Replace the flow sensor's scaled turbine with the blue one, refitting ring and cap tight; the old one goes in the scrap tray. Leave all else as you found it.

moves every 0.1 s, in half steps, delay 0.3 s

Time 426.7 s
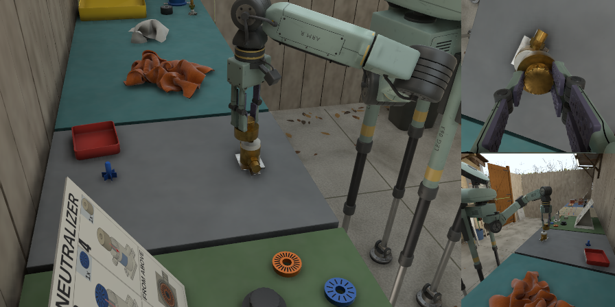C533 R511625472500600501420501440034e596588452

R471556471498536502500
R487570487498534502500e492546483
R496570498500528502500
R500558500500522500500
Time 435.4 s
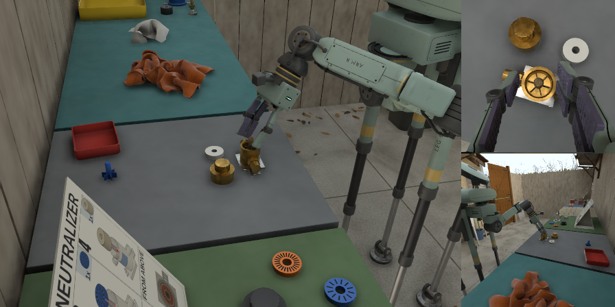C533 R518639479452584473451500587035e621604444

hold
hold
hold
R500486500500500500497
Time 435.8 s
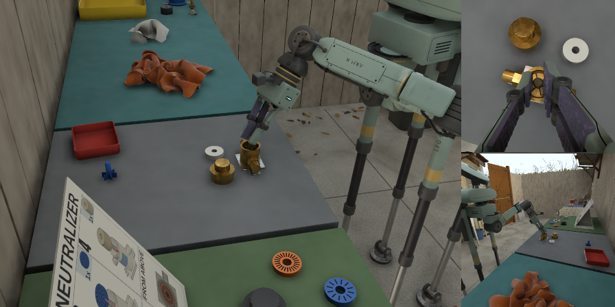C533 R518639479452584473451500587012e621604444

R500458500
R490440503
R473438505500502500500
R445454510500506500500
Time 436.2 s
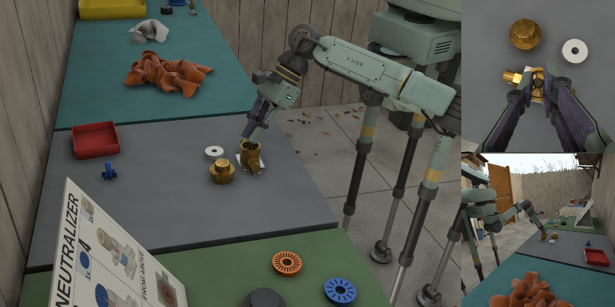C533 R518635479452583473451500587012e621602445

R418480513500508502500
R401498517500510502500
R395502518498510504500
R393502520498512504500
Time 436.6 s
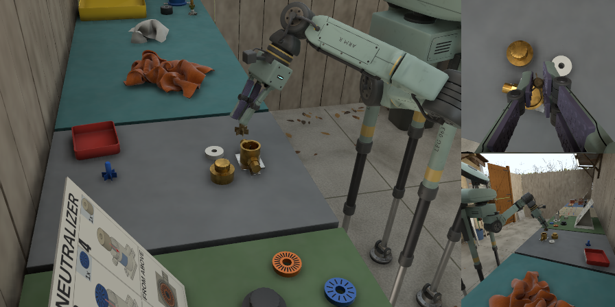C533 R505626481451583476455500589012e610597447

R393504520500512504500
R397504519500510504500
R397502517498510504500
R393502518498512504500
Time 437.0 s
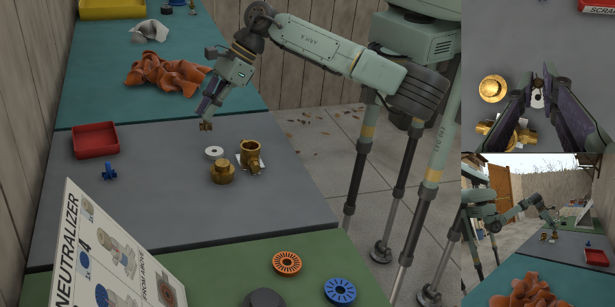C533 R486626485448583479462500592012e592595450

R393504518499512506500
R395504518499510506500
R395504518500510504500
R395504518498510504500
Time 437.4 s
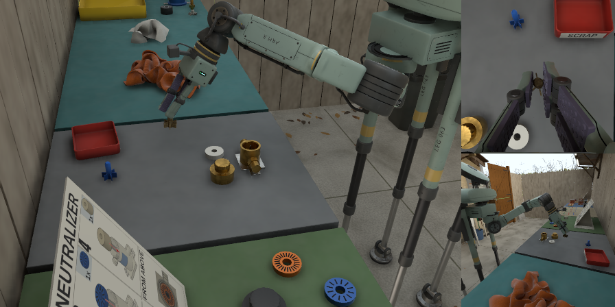C533 R464627488445582482469500595012e574596456

R395504518498512504500
R397506519500512504500
R397508519500510504500
R412516514497508506500
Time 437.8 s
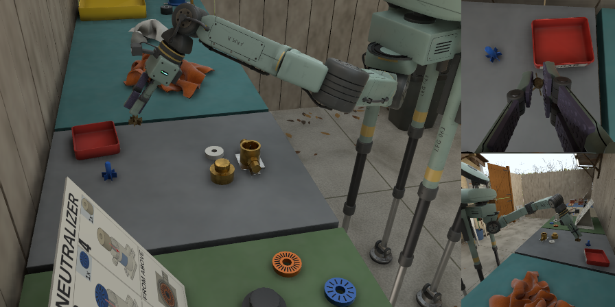C533 R442627492443581486476500597012e558599465

R432528510
R451536507500502504500
R471538505500502502500
R484530500
